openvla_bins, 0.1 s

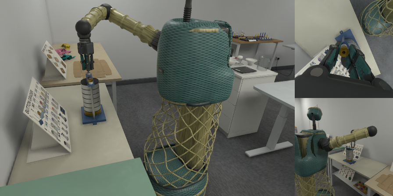R -367 -192 1243, -3 89 45, 87 24 -42, 25. Base. Camera 698, 4 -89 -45

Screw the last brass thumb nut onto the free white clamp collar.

128 130 129 128 128 128 1 128 128 128
